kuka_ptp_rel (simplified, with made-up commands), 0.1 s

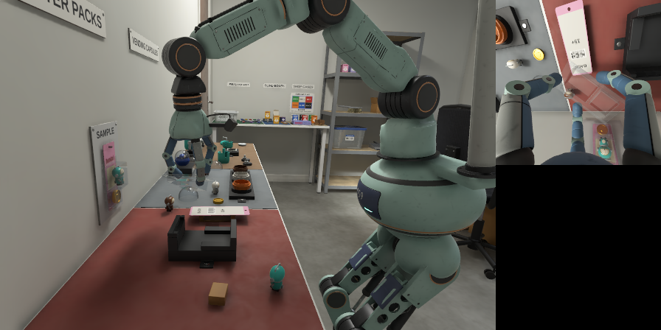R joints -21 44 68 -10 67 -26, 554 187 117, -6 -14 -99, 62 77 -14, 60, tips 0 -36 146, 34 19 146, -34 18 146. Torso joints 259. Base. Camera 460 822 295, -4 -97 -24, -100 4 3

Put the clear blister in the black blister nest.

PTP_REL {A1 -1.75, A2 1.62, A3 -2.74, A4 1.45, A5 2.91, A6 10.06}
GRIP(45.2)
